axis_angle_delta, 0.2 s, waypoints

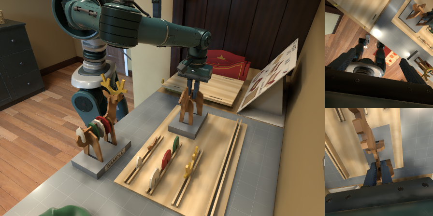R 437 -254 147, -1 1 -100, -93 38 1, 12. L 284 -51 374, 0 0 -100, 0 -100 0, 110. Base. Camera 373 -945 543, -5 83 -56, 100 8 2

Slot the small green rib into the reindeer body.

right position: 0.0 -0.1 2.6; rotation: 0.53 -0.85 0.00 0.5
left position: 0.0 0.0 0.0
base: 0.0 0.0 0.0
